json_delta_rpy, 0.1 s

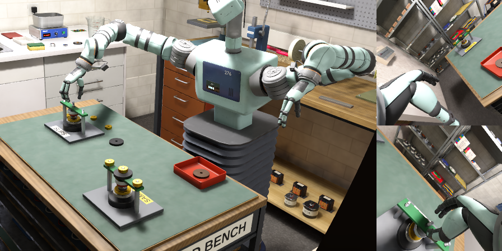R 563 -346 150, 1 0 -100, 99 -14 1, 36, tips 13 15 104, 20 64 105, 5 64 106. L 397 459 282, 0 0 -100, -100 0 0, 81, tips 13 10 103, 18 -89 104, 3 -90 105. Camera 1547 996 767, -72 -57 -40, -64 76 7

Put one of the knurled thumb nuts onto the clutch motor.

{"right": {"position": {"x": -6.6, "y": 4.2, "z": 7.4}, "grip": 0.45}}
